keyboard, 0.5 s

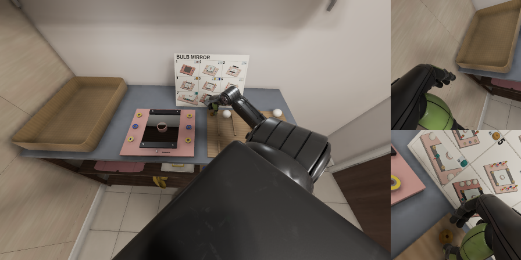R 104 574 539, 0 100 0, -33 0 94, 35, tips 15 22 124, 23 72 125, 7 72 125, -10 40 66, -21 39 59. L -488 169 41, 0 100 0, 70 0 -72, 96, tips 15 12 123, 21 -106 124, 4 -106 125, -13 -107 122, -28 -104 102. Base. Head -44 55. Camera 619, 0 82 57, 100 0 0

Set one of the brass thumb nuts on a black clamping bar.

R> f11 s1 q1 x1
